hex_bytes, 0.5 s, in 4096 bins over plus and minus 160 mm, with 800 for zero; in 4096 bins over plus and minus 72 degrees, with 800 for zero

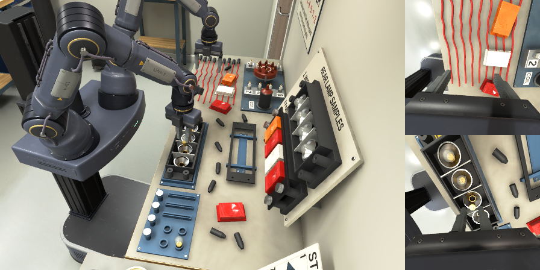R -50 667 727, 0 100 0, 87 0 -50, 24. L 39 644 1164, 0 100 -1, 96 0 -26, 92. Base. Camera 773, 1 67 74, 100 -2 0

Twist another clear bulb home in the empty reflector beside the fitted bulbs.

8217ED92F7FF8017ECD3E8008008008008008002AF800800800
